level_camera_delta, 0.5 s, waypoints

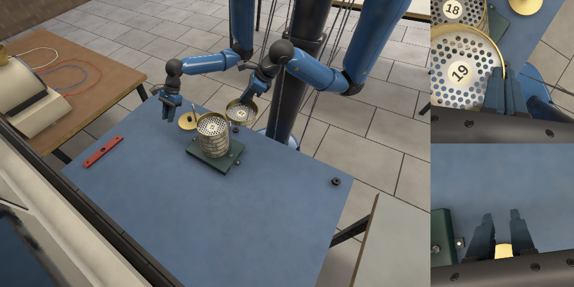R -269 684 651, -30 87 -40, -80 -1 60, 24. L 69 561 614, -46 88 10, 21 0 98, 5. Base. Camera 800, -6 81 59, 100 8 0

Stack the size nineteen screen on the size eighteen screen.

R499500500500500500500 L400492483500515497495 B500500500
